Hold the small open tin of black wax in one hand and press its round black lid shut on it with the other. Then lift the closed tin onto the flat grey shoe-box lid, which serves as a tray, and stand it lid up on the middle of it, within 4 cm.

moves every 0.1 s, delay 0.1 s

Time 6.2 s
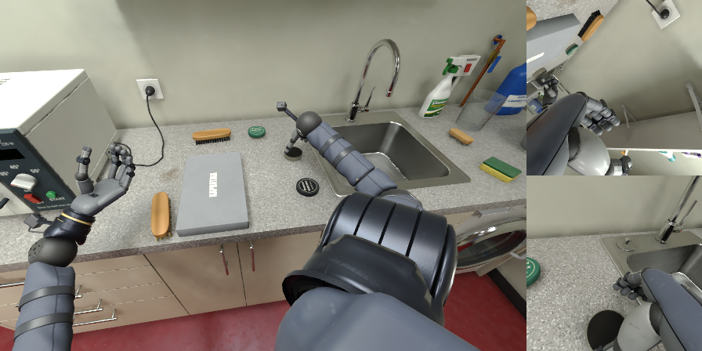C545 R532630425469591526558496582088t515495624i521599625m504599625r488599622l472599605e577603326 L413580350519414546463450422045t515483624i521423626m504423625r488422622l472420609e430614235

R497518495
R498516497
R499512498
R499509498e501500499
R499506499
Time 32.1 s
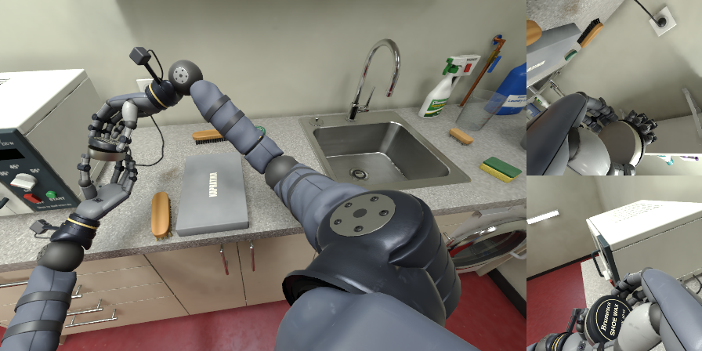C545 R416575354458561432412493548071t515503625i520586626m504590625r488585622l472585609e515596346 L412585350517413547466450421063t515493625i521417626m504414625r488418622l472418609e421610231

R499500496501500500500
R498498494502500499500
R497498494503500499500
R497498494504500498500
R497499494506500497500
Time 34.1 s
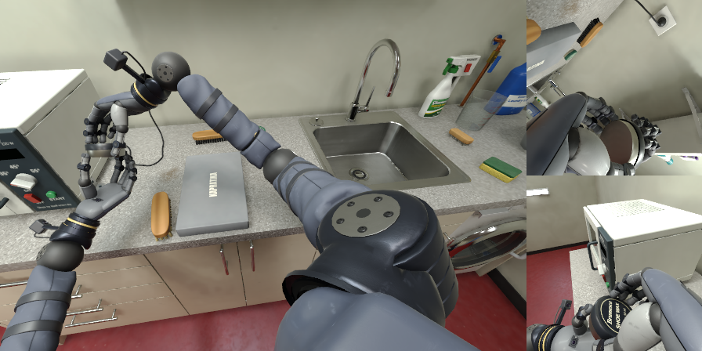C545 R415575352463576446412491547065t517506625i521583626m505588625r488587622l472586609e514592348 L412584350517413547465450421062t515492625i521416625m504413626r488420621l472418609e421610231

R503489505m500501500
R503492503t499500500i500505500r500502500l500504499
Rm499499500l500503499
Rt498500499
hold
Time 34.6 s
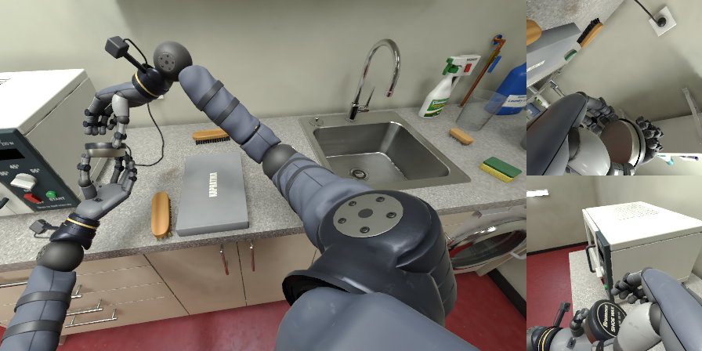C545 R416572354463576446412491547070t516505625i521589626m504590625r488591622l472592608e514589349 L412584350517413547466450421062t515492625i521416625m504413626r488420621l472418609e421610231

Rt499499499l500499500
R501497501l500500501
R502493503
R503491504
R503492503
R502494502
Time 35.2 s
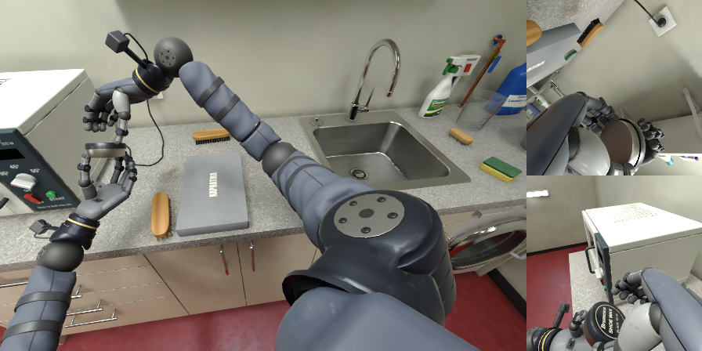C545 R417569355463576446412491547071t515504624i521589626m504590625r488591622l472592608e514588350 L412584350517413547466450421062t515492625i521416625m504413626r488420621l472418609e421610231

hold
hold
hold
R499501500501500499500t500510500i500494499m500492500r500492500l500488501
Rt500514500i500490499m500488500r500488500l500485501
R498501500501499499500i500490499m500488500r500488500
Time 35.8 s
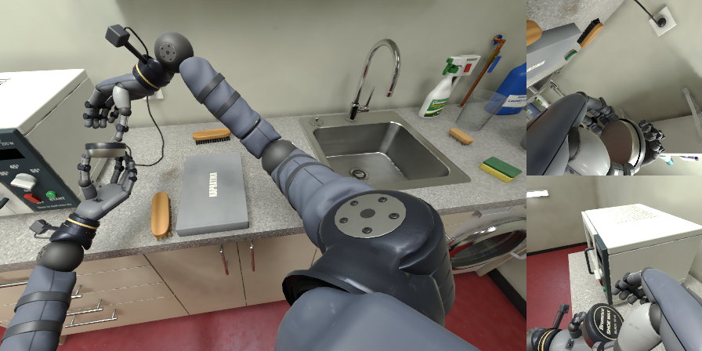C545 R417568356464576446412492547068t515505624i521588626m504589625r488589622l472589609e513587350 L412584350517413547466450421062t515492625i521416625m504413626r488420621l472418609e421610231

R497502501502499498500t500501500i500499500m500500501r500495500l500499500
Rt500509499i500495500m500499500r500495500l500499500
R498501500501500499500t499501500i500497500m500497500
R498502500501500498500t500503500i500495500
R498502500502500498500t500500501i500496500m500495500l500499500
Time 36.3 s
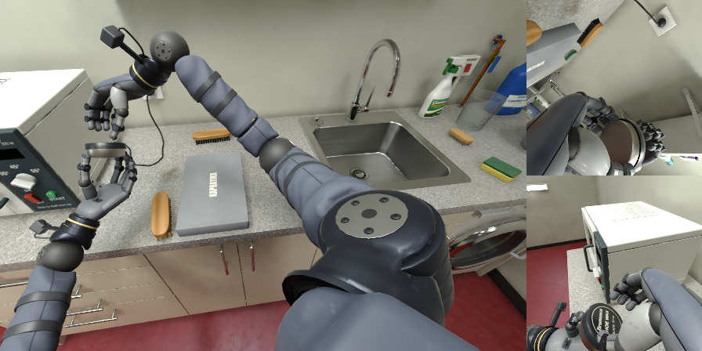C545 R416569356466578448412493546044t515519624i521578625m504579625r488576622l472578609e512586350 L412584350517413547466450421062t515492625i521416625m504413626r488420621l472418609e421610231

R497501500t501513498i500494499m500498499
R497501501501500499500t500501500i501498500m500498500 Lt501480498m501510498r499501501
Rt500510498i500495499m500496499
Rt499494501i500502501m500500501
hold
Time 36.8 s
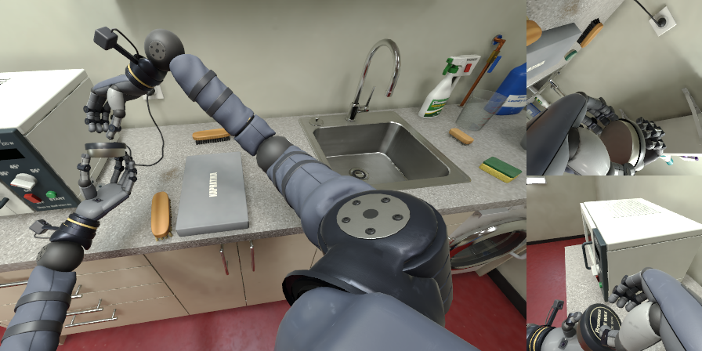C545 R415570357468580449411494546034t515524624i521572625m504574625r488575622l472577609e510585351 L412584350517413547466450421062t515492625i521417625m504413625r487421622l472418609e421610231

hold
R500502498 Lt501479498r500499500
R499504497
R500504497
R501503497
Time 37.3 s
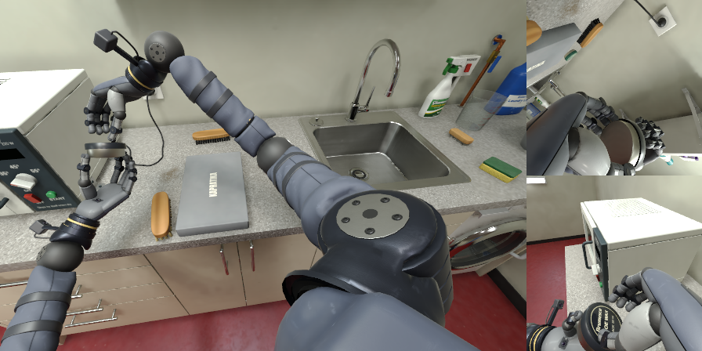C545 R415571356468580450412494546039t515520624i521574625m504574626r488575622l472577609e511585350 L412584350517413547466450421062t516492625i521417625m504413625r487421622l472418609e421610231

R501502497 Lr501502500
R501503496
R502504495t501499500
R501504496
R500502497
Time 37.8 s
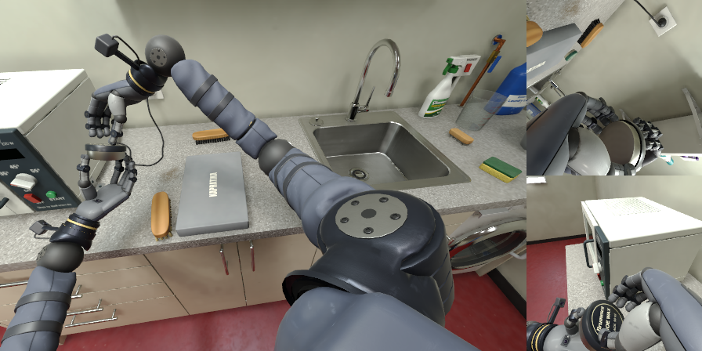C545 R415572355468580450412494546038t515521624i521574625m504574626r488575622l472577609e512587350 L412585350518413547466450421062t516493625i521417626m504414625r487420622l472418609e421611231

R500501498 Lt499478498m500507500
Rt500498501
hold
hold
R499501499497498498500t500499500
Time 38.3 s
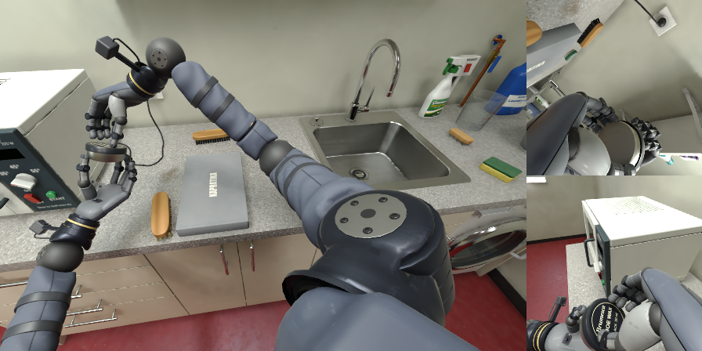C545 R416573354468580449411494546040t515519624i521574625m504574626r488575622l472577609e512587350 L412585350518413547465450421062t516493624i521418626m504414625r487419622l472418609e421610231

R498502499495497496500
R498503500494496496500
R499503499494496496500
R500501498496498498500
R501500498
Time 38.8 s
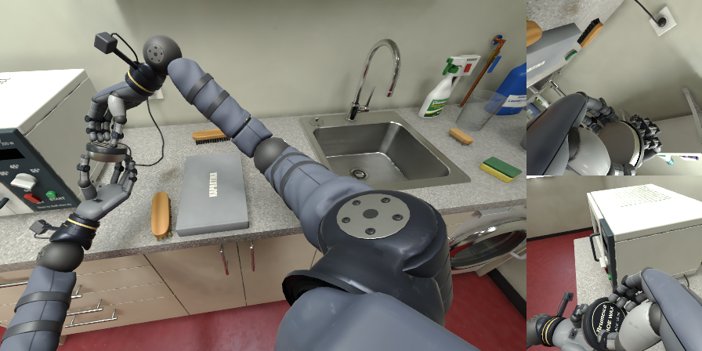C545 R415573354476577441409503541041t515519625i521574625m504574626r488575622l472577609e509585350 L412585350518413547465450421062t516493624i521418626m504414625r487419622l472418609e421610231

R502500497t500501500m500499500
R502500497
R502500497503501501500
R501501496505503503500m500498500
R501501496506504504500
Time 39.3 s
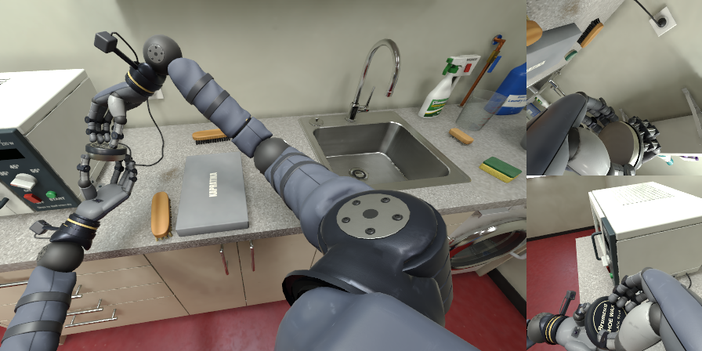C545 R416573353476577441409504541040t515519625i521574625m504575625r488575622l472577609e509585350 L412585350517413547466450421062t515493624i521418625m504414625r487419622l472418609e421611231

R502501496506504504500
R501501498504502503500
R500501499
hold
Rm500499499
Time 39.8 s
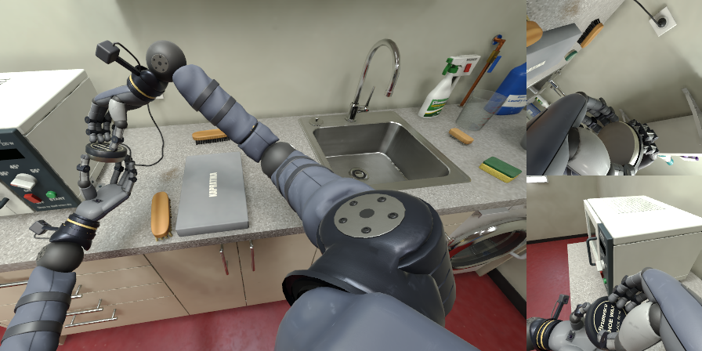C545 R416574352469580450411494546040t515519625i521574625m504574625r488575622l472577609e513588350 L412585350518413547466450421062t515493624i521418625m504414625r487419622l472418609e421611231

Rt500501499 Lt501472496i499514498m501509498
R499502498 Lt503454489i499524496m501514498r501506499
R499504497 Lt504444481i499530493m501518496r501508499
R498505497m500501501 Lt504444481
R498506497 Lt504443479i499532492m500520496l500503500
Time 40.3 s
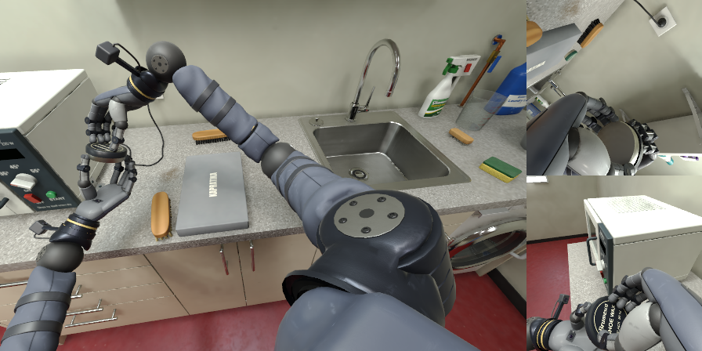C545 R416574352469580450411494546040t515519624i521574625m504573624r488575622l472577609e513588350 L412585350518413547466450421061t516492624i521418625m504414625r487419622l472418609e421611231

R498507496t500504500i500498500 Lm500521496
R498508495t501509499i500495499m500499500 Li498533492
R497508495t501515498i500492499m500497500
R497508495t501513498i500495499
R497509495t500507499i500499500m501498501
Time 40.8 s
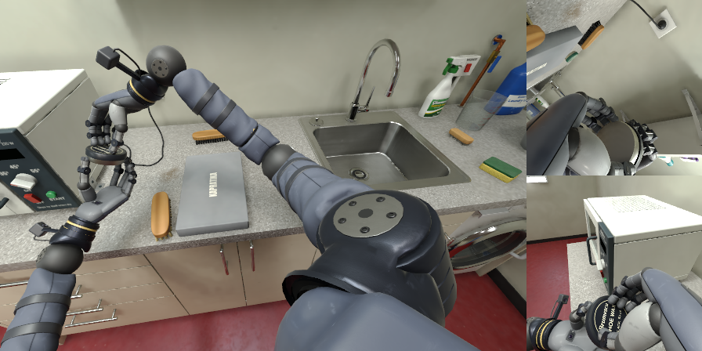C545 R416575351468581450412493546034t515523624i521570625m504573624r488575622l472577609e513589349 L411586350517414547466450421060t517491624i520418625m504414625r487419622l472421609e421611231

R498509494t500501500i500503500m501499501
Rt500497501
Rt499495501i500503500m500500501
R498507495t499494501m500501501
Ri500502500
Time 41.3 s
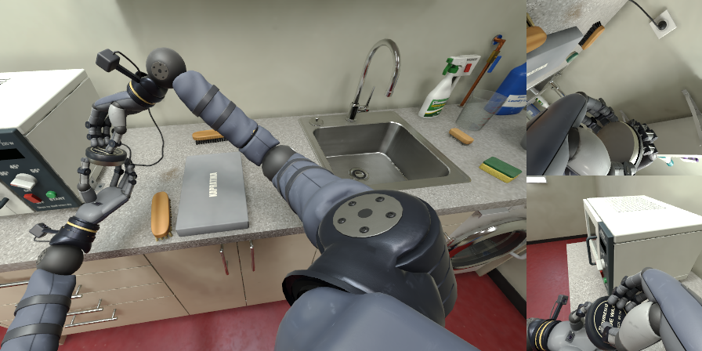C545 R415576351467581450412493546028t516529623i521570625m504572624r488575622l472577609e514590349 L411587349517414547466450421060t517492624i520418625m503414625r487419622l472421609e421611230

R498508495t500494502i500502501 Lt502443479r502509499
R498509494t500494502
R497511493
Rt500493501 Lt504442478i500532492m501519496r501508499
hold
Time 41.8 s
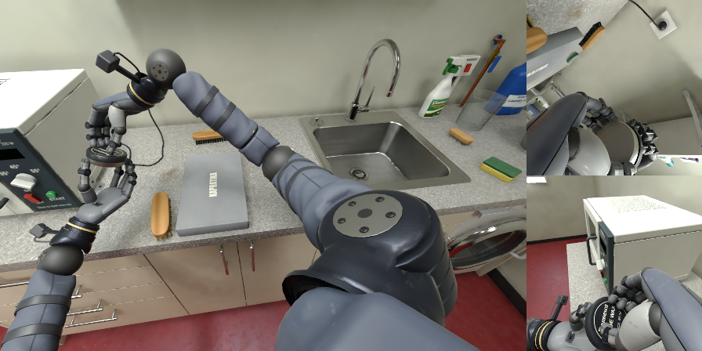C545 R415577351467580450412493546029t515528623i521572625m504571623r488575622l472577609e513590349 L411587349517414548466449421060t517492624i520418625m503414625r487419622l472421609e421611230

hold
R498511493
R497512492
R497512492
hold
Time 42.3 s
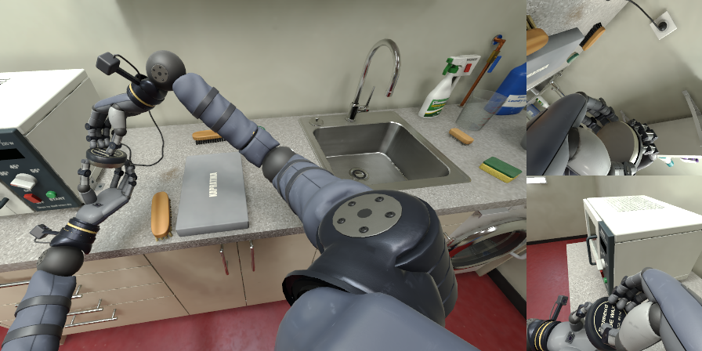C545 R415577351467580451412493547029t515528623i521572625m504571623r488575622l472577609e514591349 L411587349517414548466449421060t517492624i521418625m503414625r487419622l472421609e421611230

hold
hold
R498512492
R497513492
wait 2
R498511493
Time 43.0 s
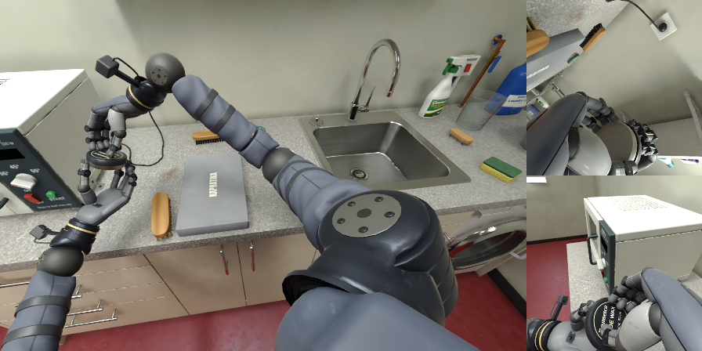C545 R414578350467581451412492546031t515526623i521573626m504571623r488575621l472577609e514591348 L411588349517414548466449421059t520491624i521419625m503415624r486419622l472421609e421611230

hold
R498510494
R499505496
R501500498
R502498500
R502497501499500499500
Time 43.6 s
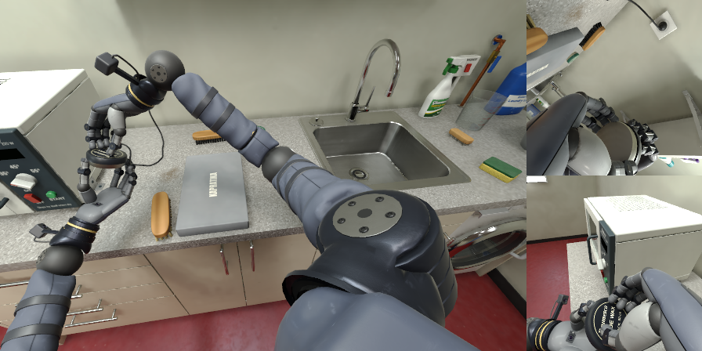C545 R415577351468581451412493546031t515526623i521573626m504571623r488575621l472577609e513590349 L411587349517414548466449421059t520491624i521419625m503415624r486419622l472421609e421611230

R501499501
R500501500
R500502499
hold
Lt501446481i499529493m501518497
R500502499 Lt500453486i499525495m501516498r501507499
R500502500 Lt499459490i500521497m501514499r501506499
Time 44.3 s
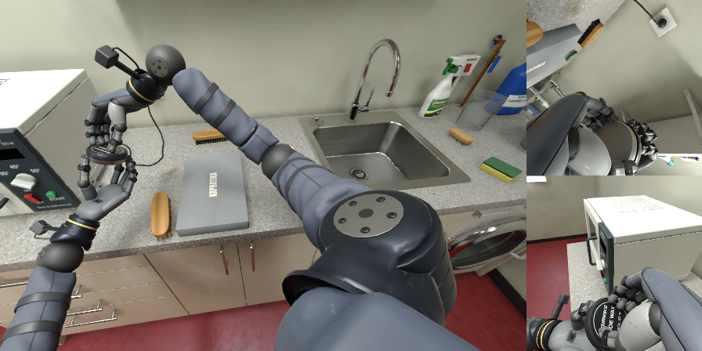C545 R416575351468581450412494546034t515523624i521573626m504571624r488575622l472577609e513589349 L412585350518414547466450421059t520491624i521419625m503414624r486419622l472421609e421611231

R500501500 Lt499463492i500520497m501513499
R500500501 Lt498465493i500518497r502505499
R501497502 Lt498468494i499517498m500512499
R502495502 Lt498469495i499516498r501504500
R502496502 Lt498469495i499515498m500511499
Rt500498501i500501500m500501501 Lt499470495
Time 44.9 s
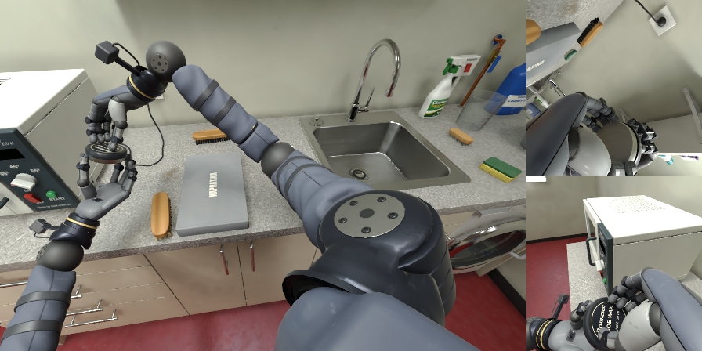C545 R416574352468581450411494546037t515521624i521573626m504573625r488575622l472577609e513588350 L412584350517413547466450420060t519492624i521419625m504414625r487418622l472421609e421610231

Li499514498
Rt500499500m500501500
Lt500471496
hold
Rt500492500i500508500m500507500r500507500l500507500 Lt500472496m500510499
Rt500484500i500516500m500516500r500515500l500515499
Rt500477500i500523500m500523500r500520500l500520496
R500499500t500481500i500519500m500519500r500518500l500516495
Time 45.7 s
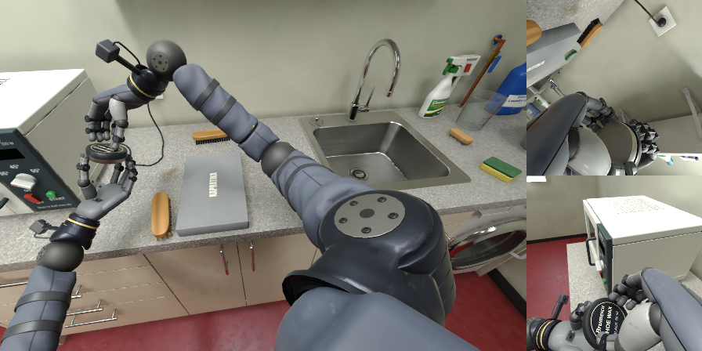C545 R416573352468581450412494546053t515513624i521581626m504581625r488582622l472584609e513588350 L412584350517413547466450421060t519492624i521419625m503414625r486418622l472421609e421610231

R501499500
hold
R501499500500500501500r500502500l501500500
hold
Rl500499501
